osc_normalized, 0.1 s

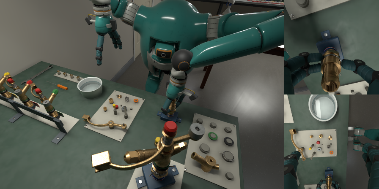R 418 -163 248, -1 0 -100, -100 -1 1, 126, tips 0 -75 146, 12 74 147, -12 74 147. L 447 138 64, 1 0 -100, 94 -33 1, 34, tips 0 26 129, 12 -24 130, -12 -25 131. Base. Camera 881 174 537, -67 -27 -69, -39 92 2

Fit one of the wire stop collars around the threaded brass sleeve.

[0.000, 0.000, 0.000, 0.000, 0.000, 0.000, -1.00, 0.000, 0.000, 0.000, 0.000, 0.000, 0.000, 0.000, 0.000, 0.000, 0.000, 0.000, 0.000, 0.000, 0.000, 0.000, 0.38, 0.000, 0.009, 0.001, 0.000, -0.007, 0.000, 0.000, -0.008, 0.000, 0.000, 0.000, 0.000]
